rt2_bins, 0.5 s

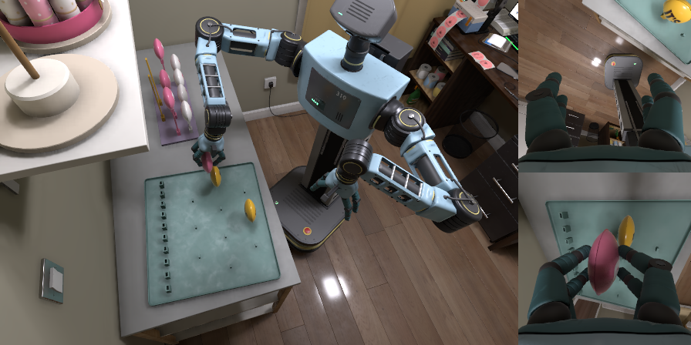R 495 -205 211, 23 -12 -97, -83 50 -26, 32, tips 19 -24 130, 19 25 131, -19 26 131, -19 -25 131. L 345 223 320, 0 0 -100, 0 -100 0, 112, tips 19 66 131, 19 -66 131, -19 -66 131, -19 66 131. Base. Camera 817 348 1157, -38 -35 -86, -72 70 3

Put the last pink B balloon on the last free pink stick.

0 91 41 154 128 130 132 216 128 128 128 128 128 128 128 128 128 128 128 128 128 128 128 128 128 128 0 128 128 128 128 128 128 128 128 128 128 128 128 128 128 128
